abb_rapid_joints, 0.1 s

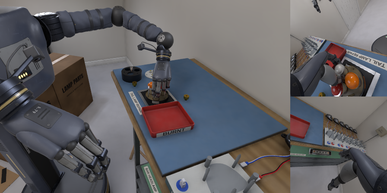R joints 69 70 -45 136 70 -95 58, 430 -262 208, 0 0 -100, 100 0 0, 96, tips 15 -12 123, 21 106 124, 4 106 125, -13 107 122, -28 104 102. L joints 93 50 -103 87 126 -59 -64, 541 188 71, 0 0 -100, -2 100 0, 34, tips 15 -21 125, 24 -70 126, 6 -70 126, -10 -41 66, -21 -39 60. Torso joints 691. Base. Camera 595 -430 497, -14 79 -59, 98 18 1
T_ROB_R: MoveAbsJ [69.2,69.8,-45.0,136.2,70.3,-94.8,58.1], vmax, fine, tool0;
T_ROB_R: g_MoveTo 96.0;
T_ROB_R: Set_thumb [15.0,-12.0,123.1];
T_ROB_R: Set_index [21.1,105.7,124.2];
T_ROB_R: Set_middle [4.0,106.3,125.3];
T_ROB_R: Set_ring [-12.5,106.7,121.6];
T_ROB_R: Set_little [-28.1,104.4,102.2];
T_ROB_L: MoveAbsJ [93.1,49.5,-102.6,87.5,125.8,-59.2,-63.5], vmax, fine, tool0;
T_ROB_L: g_MoveTo 34.0;
T_ROB_L: Set_thumb [14.9,-21.3,124.9];
T_ROB_L: Set_index [23.8,-70.5,125.7];
T_ROB_L: Set_middle [6.4,-70.0,125.6];
T_ROB_L: Set_ring [-9.8,-40.5,65.9];
T_ROB_L: Set_little [-21.3,-39.5,59.7];
Set_torso [691.5];
Set_base [0.0,0.0,0.0];

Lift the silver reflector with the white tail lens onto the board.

T_ROB_L: g_MoveTo 19.0;
T_ROB_L: Set_thumb [14.9,-27.3,122.9];
T_ROB_L: Set_index [23.8,-68.5,124.7];
T_ROB_L: Set_middle [6.4,-69.0,124.6];
T_ROB_L: Set_ring [-9.8,-40.6,65.4];
T_ROB_L: Set_little [-21.3,-39.5,58.7];
